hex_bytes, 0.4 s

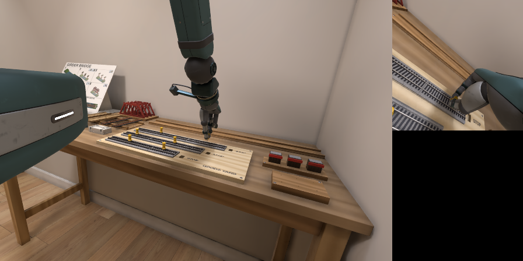R 55 176 581, 1 100 2, 50 -2 87, 0, tips 15 37 124, 16 55 125, 6 45 63. Base. Camera 226, 2 27 96, 100 -8 0

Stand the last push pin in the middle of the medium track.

8367FF82D7B480B7DAFFF800800800800800800800800800800800800
